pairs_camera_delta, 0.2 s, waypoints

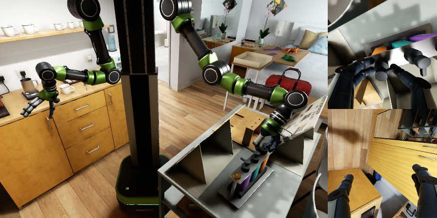R -643 30 988, -44 90 2, -29 -12 -95, 126, tips 0 -75 146, 12 74 147, -12 74 147. L 430 172 825, 0 85 53, -96 15 -24, 33, tips 0 25 145, 12 -25 146, -12 -24 146. Base. Camera 744, 0 -85 -53

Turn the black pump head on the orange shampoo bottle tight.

R: position x=+0 y=+0 z=+0 rotation rx=+0.1 ry=+0.0 rz=+0.0 index index_x=+0 index_y=+0 index_z=+0 middle middle_x=+0 middle_y=+0 middle_z=+0 | L: position x=+0 y=+0 z=+0 rotation rx=+0.1 ry=-0.1 rz=+0.1 grip=+3 thumb thumb_x=+0 thumb_y=+2 thumb_z=+1 index index_x=+0 index_y=-1 index_z=+0 middle middle_x=+0 middle_y=-2 middle_z=+1 | base forward=+0 left=+0 turn_left=+0.0
